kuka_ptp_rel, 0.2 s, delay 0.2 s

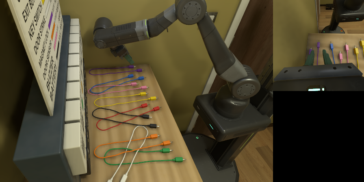R joints 22 53 56 -15 104 156, 499 -309 85, -59 -2 -81, -4 100 0, 28. Torso joints 475. Camera 746 486 643, -26 -69 -68, -96 29 7

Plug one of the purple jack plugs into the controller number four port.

PTP_REL {A1 0.14, A2 -0.15, A3 1.28, A4 -0.01, A5 -1.13, A6 0.16}
